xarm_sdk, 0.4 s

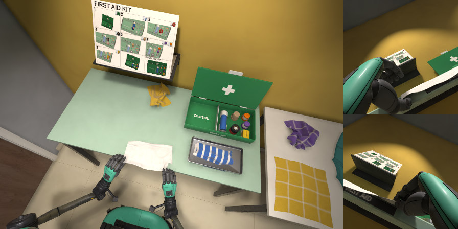R 460 -115 10, 92 34 -18, 17 6 98, 0, tips 14 43 125, 22 50 126, 4 48 126, -13 47 121, -28 49 109. L 458 128 14, 93 -34 -17, -16 7 -99, 49, tips 15 -15 124, 21 -79 125, 4 -79 125, -13 -80 121, -27 -82 109. Base. Camera 271 -148 1019, 48 7 -87, 23 -97 5
right.set_servo_cartesian([460.4, -115.5, 10.0, 100.1, -0.3, 110.1])
right.set_gripper_position(0)
right.move_thumb(14.2, 42.6, 124.5)
right.move_index(21.9, 50.0, 125.6)
right.move_middle(4.1, 48.3, 126.2)
right.move_ring(-12.6, 47.1, 121.4)
right.move_little(-27.6, 49.2, 109.4)
left.set_servo_cartesian([457.6, 127.6, 14.1, -99.8, 0.4, -110.2])
left.set_gripper_position(435)
left.move_thumb(15.1, -14.8, 124.3)
left.move_index(21.1, -78.9, 125.3)
left.move_middle(4.1, -78.9, 125.3)
left.move_ring(-12.7, -79.8, 121.4)
left.move_little(-27.2, -81.8, 109.3)
base.move(0.0, 0.0, 0.0)

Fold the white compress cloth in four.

right.set_servo_cartesian([460.7, -115.4, 9.7, 100.1, -0.3, 110.1])
right.set_gripper_position(1)
right.move_thumb(16.0, 55.6, 119.8)
right.move_index(20.4, 40.5, 122.0)
right.move_middle(4.4, 42.9, 123.8)
right.move_ring(-12.6, 47.3, 121.1)
right.move_little(-27.7, 49.4, 109.3)
left.set_servo_cartesian([457.7, 127.8, 11.9, -99.9, 0.4, -110.2])
left.set_gripper_position(345)
left.move_thumb(15.1, -19.8, 124.3)
left.move_index(21.1, -73.9, 125.3)
left.move_middle(4.1, -73.9, 125.3)
left.move_ring(-12.7, -74.8, 121.4)
left.move_little(-27.2, -76.8, 109.3)
